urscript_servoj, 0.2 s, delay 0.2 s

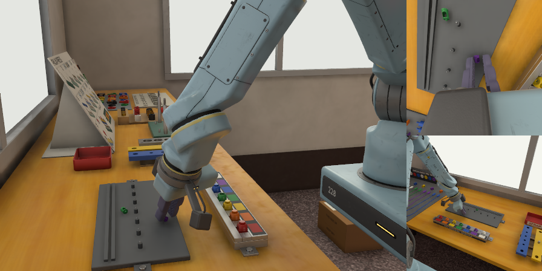R joints -37 46 -28 112 -28 24 92, 560 57 27, 23 -40 -89, -87 -50 0, 15. Torso joints 450. Base. Camera 626 693 321, -20 -95 -24, -98 21 -1
servoj([-0.6404, 0.8055, -0.4841, 1.9591, -0.4844, 0.4118, 1.6082])
rq_move(203)
set_torso([0.450])
set_base([0.000, 0.000, 0.0000])

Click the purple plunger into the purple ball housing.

servoj([-0.6394, 0.7888, -0.4825, 1.9545, -0.4883, 0.4342, 1.5920])
rq_move(173)
